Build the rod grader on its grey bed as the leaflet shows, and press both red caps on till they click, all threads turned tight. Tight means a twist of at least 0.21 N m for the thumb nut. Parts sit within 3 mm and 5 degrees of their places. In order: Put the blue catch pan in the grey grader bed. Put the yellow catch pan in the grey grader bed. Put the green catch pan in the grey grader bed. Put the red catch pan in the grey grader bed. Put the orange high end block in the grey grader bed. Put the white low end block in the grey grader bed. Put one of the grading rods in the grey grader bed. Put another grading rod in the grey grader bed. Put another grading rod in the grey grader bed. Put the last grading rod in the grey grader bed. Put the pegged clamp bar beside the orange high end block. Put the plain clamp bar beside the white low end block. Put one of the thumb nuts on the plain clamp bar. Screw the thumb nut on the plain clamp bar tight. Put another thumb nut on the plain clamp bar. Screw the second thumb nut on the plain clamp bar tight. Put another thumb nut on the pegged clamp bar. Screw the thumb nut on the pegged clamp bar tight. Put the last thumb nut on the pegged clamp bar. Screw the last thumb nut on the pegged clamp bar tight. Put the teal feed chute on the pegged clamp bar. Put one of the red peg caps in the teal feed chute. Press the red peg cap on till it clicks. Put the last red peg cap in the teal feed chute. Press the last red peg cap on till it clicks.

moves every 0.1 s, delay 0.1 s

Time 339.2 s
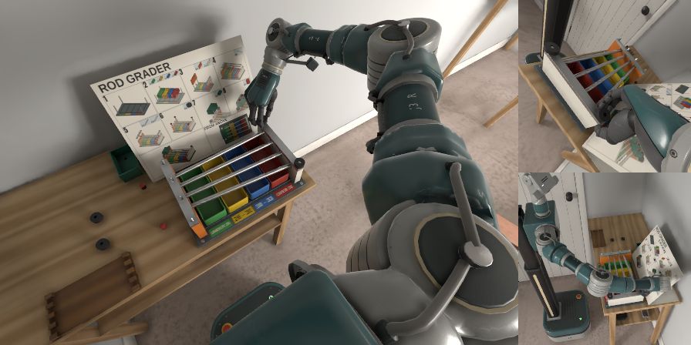C559 R503633383500600500451500413032t515525624i525572626m506572625r490543556l478542551e554560342 E468559

R499498498500445499500t500499500m500499500r500499502l500499501e456496505
R499498498501444499500t500498500i499499499m500498500r500497503l500499502
R498498499501444499500i499500500r500498506l501498505
R499498498501444499500i499500500m500500501r500499505l501499503
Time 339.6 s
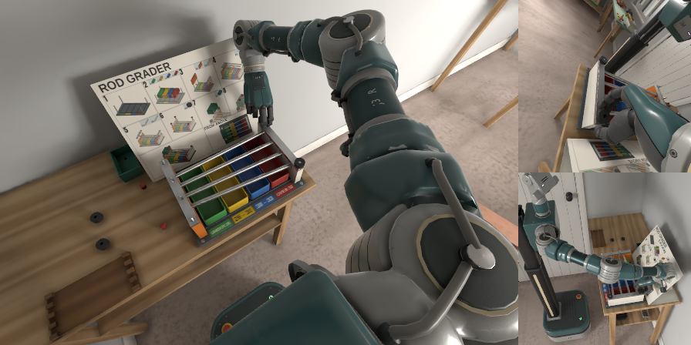C559 R502633383500600500531500405033t515524624i525571625m506572625r490542558l478541552e537558345 E468559

R499498498501444500500l501498505
R500499498500445500500r500500502l501499504
R500499497500445500500r500500502
R499499497501445500500r500500502e516482498
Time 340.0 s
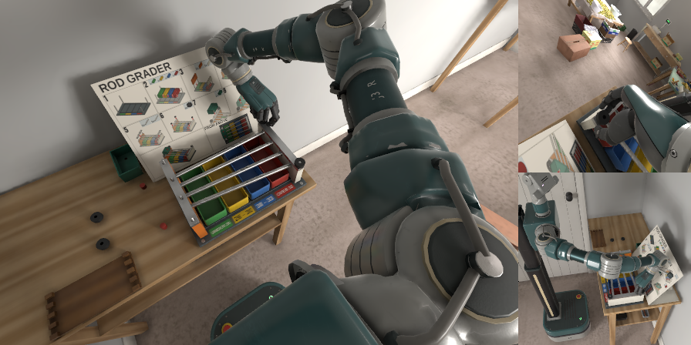C559 R502633383499600500591501459034t515523624i524571625m506572626r490541563l479539557e537552345 E468559

R499498497501445500500r500500502l500500501
R499498496500445500500i500499500m500498500r500500502e530490495
R500499496500455500500t500506501i500493500m500493500e530500495
R500499497500468500500t500511501i500489500m500489500e526504495
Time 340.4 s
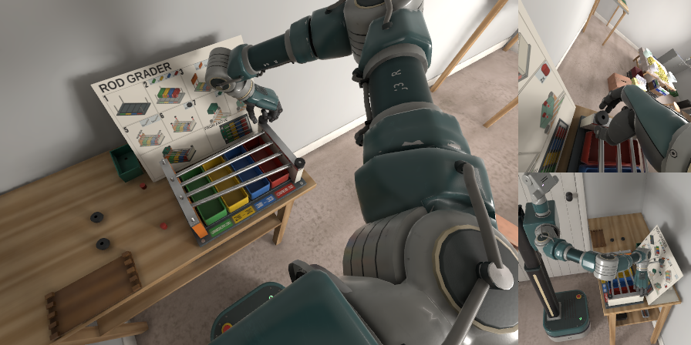C559 R502632382499600500592500540034t515523624i524571625m506571626r490540565l479539559e547546344 E468559

R499499499501482500500t500504499i499497499m500498499
R499499499t501510497i499496498m500496498r500500497l500500498
R499499498500499500500t502517494i498492497m500494496l501500497
Rt502518495m500492497
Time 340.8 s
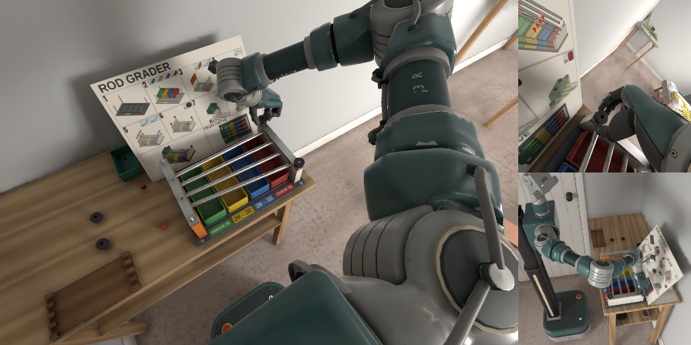C559 R501632382500600501575500566024t515527624i524567625m506566625r490540566l478539559e553547342 E468559

R500498499500501500500i499490498m500491497r500500497l501501497
R500498500500516500500t501511497i499492498m500494498
R499499501500538500500r500500497l500500498
R499499501500550500500t502513496r500501497l500500498
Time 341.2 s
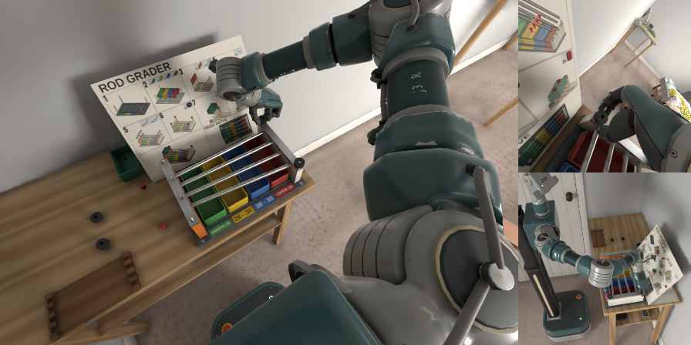C559 R502632382499600500580500559022t515529624i524566625m506564625r490540562l479540555e552547343 E468559

R499499501500553500500t503516496m500494498l500500498
R499499501500554500500t504517495i499492498m500492497r500501497l500501498
R500499501500554500500t505518495i499491498m500491497l500501498
R500498501501554500500r500501498
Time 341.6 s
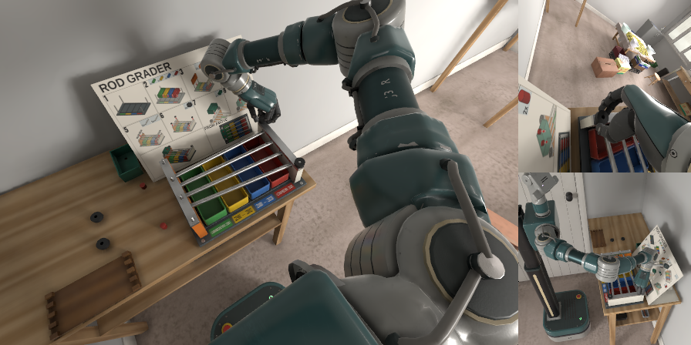C559 R502632382499600500599501487022t513529624i524565625m506566625r490541558l478540553e541553345 E468559

R500498501501554500500l500501499
R501499501500554500500m499490496r500501499l500501499
R501498501500554500500
R501498501501554500500
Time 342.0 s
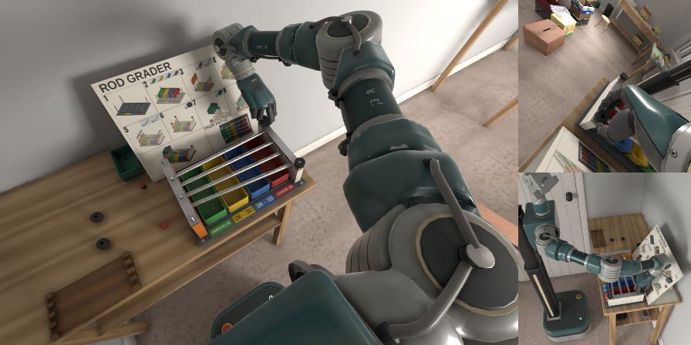C559 R502632383500600500560500420022t514529624i524566626m506566625r490542557l478541551e537560345 E468559

R502499500501554500500
R502498500501554501500e533501496
R502498500501554501500i498489496r500501499
R502498499500555500500
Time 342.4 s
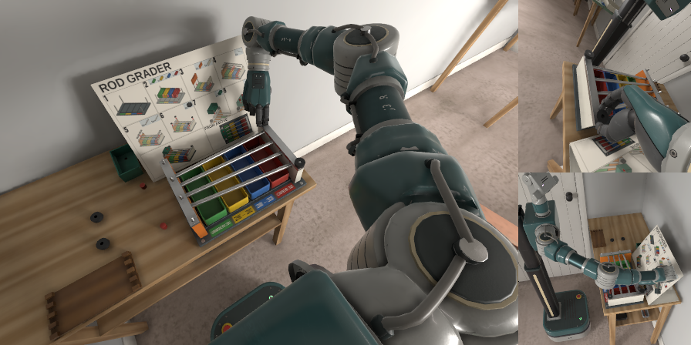C559 R502632383500600501485501401021t515530624i524566626m506565625r490542556l478542551e546562344 E468559

R502499499500555501500
R501498498501554501500
R501498497501554501500
R501498497500552501500
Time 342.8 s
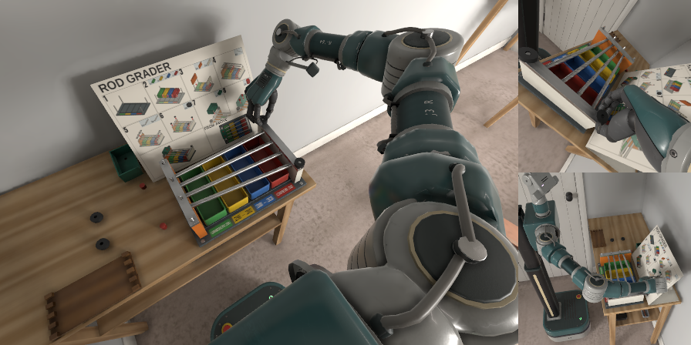C559 R502632383501600500418501442021t516530624i524566625m505565625r490543556l478542551e567561338 E468559

R500498497500550501500
R499498497500537501500t501509498i499494499m500496499e524489485
R499498497501513501500t500501500i500499500m500499500
R499498498501488500500t501499500i500501500m500501500
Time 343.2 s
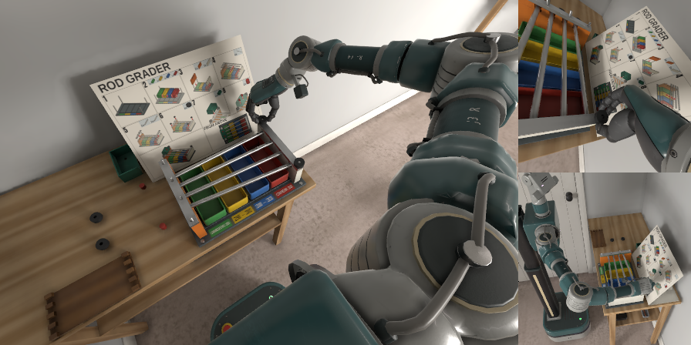C559 R502632383500600500400500507021t515529624i524566625m505565625r490543556l478542551e581557329 E468559

R500499499500466500500t501499500i500502500m500502500
R500499499500452500500t500499500i500502500
R500499500500446500500t500498500i500502500m500503500
R500499500500444500500t500496500i500503500m500504500
